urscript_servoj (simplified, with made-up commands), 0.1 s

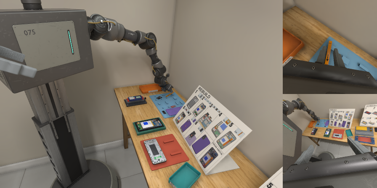R joints 81 60 -34 140 -65 30 -68, 368 -168 590, 10 81 -57, 99 -14 -3, 110. L joints 32 75 -103 68 -13 -36 -10, 240 831 49, 10 69 -72, 99 -15 0, 24. Torso joints 915. Base. Camera 805 -266 719, -54 67 -51, 77 64 2
right: servoj([1.4203, 1.0408, -0.5858, 2.4379, -1.1291, 0.5261, -1.1951])
right: rq_move(0)
left: servoj([0.5518, 1.3060, -1.7902, 1.1877, -0.2296, -0.6259, -0.1674])
left: rq_move(199)
set_torso([0.915])
set_base([0.000, 0.000, 0.0000])

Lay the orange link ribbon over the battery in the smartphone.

left: servoj([0.5381, 1.2861, -1.7959, 1.1798, -0.2101, -0.6742, -0.1586])
set_base([0.000, 0.000, 0.0001])
